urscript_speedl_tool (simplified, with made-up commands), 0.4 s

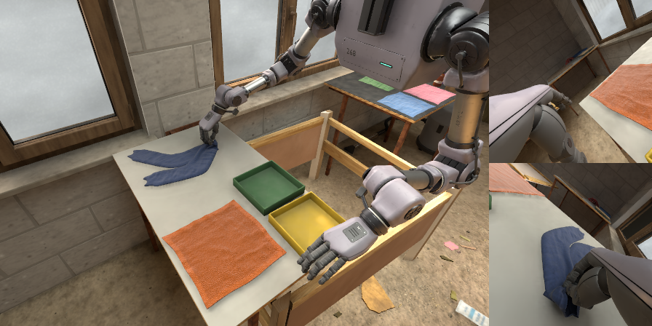R -154 722 1050, 0 100 0, -77 0 -63, 0, tips 14 51 119, 21 56 125, 5 58 126, -11 49 121, -29 51 109. L 187 599 371, -25 96 -7, 89 26 38, 96, tips 15 12 123, 26 -105 124, 5 -106 125, -16 -106 122, -40 -102 103. Base. Camera 759, 0 63 78, 100 0 0

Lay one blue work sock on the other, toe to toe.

right: speedl(in_tool([0.001, -0.016, 0.021, 0.00, 0.00, 0.00]), a=5)
right: rq_move(246)
right: set_thumb([-0.013, -0.107, 0.050])
right: set_index([0.007, 0.073, 0.025])
right: set_middle([0.000, 0.050, 0.013])
right: set_ring([-0.002, 0.029, 0.000])
right: set_little([-0.007, 0.034, 0.002])
left: speedl(in_tool([0.000, 0.000, 0.000, 0.00, 0.00, 0.00]), a=5)
left: rq_move(0)
left: set_thumb([0.000, 0.000, 0.000])
left: set_index([0.000, 0.000, 0.000])
left: set_middle([0.000, 0.000, 0.000])
left: set_ring([0.000, 0.000, 0.000])
left: set_little([0.000, 0.000, 0.000])
set_base([0.000, 0.000, 0.000])
